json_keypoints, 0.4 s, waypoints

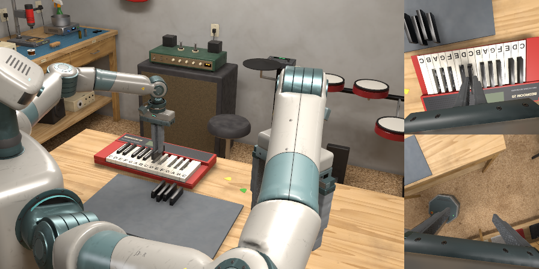R 387 -480 1272, 0 0 -100, 0 -100 0, 128. L 712 424 941, 0 0 -100, -44 90 0, 11. Base. Camera -162 -900 1776, 57 69 -44, 78 -63 2
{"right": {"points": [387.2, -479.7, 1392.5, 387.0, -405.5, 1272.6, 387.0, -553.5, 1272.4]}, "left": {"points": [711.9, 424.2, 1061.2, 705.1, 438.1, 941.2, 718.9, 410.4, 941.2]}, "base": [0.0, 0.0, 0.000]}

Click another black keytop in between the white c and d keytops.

{"right": {"points": [387.4, -480.0, 1392.2, 387.2, -405.8, 1272.3, 387.2, -553.8, 1272.2]}, "left": {"points": [712.2, 424.4, 1051.4, 708.1, 433.1, 931.4, 717.0, 415.2, 931.4]}, "base": [0.0, -0.2, -0.001]}
